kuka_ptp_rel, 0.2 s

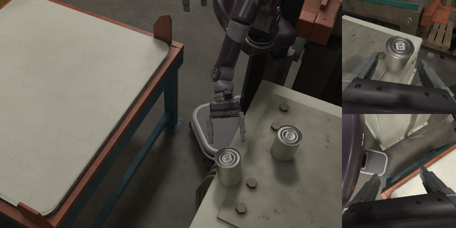R joints -23 -7 1 139 33 39 63, 278 -14 1217, 6 40 -91, 90 38 23, 94. L joints 41 24 21 103 53 -38 138, 396 627 1182, 23 86 -46, 92 -35 -19, 94. Torso joints 837. Camera 762 1215 2244, -17 -57 -81, -95 30 -1

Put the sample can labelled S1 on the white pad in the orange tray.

R: PTP_REL {A1 0.06, A2 -0.05, A3 0.01, A4 0.06, A5 0.03, A6 0.01, A7 -0.08}
L: PTP_REL {A1 1.93, A2 4.57, A3 -0.01, A4 -4.89, A5 -2.15, A6 1.01, A7 0.66}
